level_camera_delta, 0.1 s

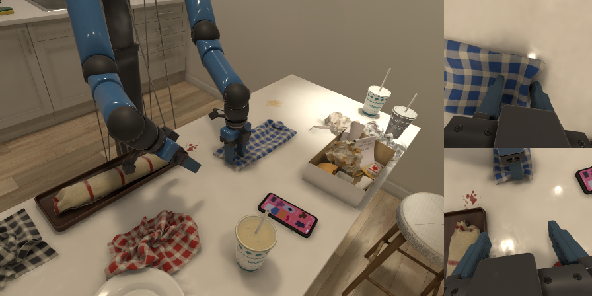R -61 523 593, 48 76 43, 73 -7 -68, 94. L 101 621 733, 10 99 -3, -73 5 -68, 44. Base. Camera 1560, 6 63 78, 100 -9 0

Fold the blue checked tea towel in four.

R500500500 L500502500 B500500500
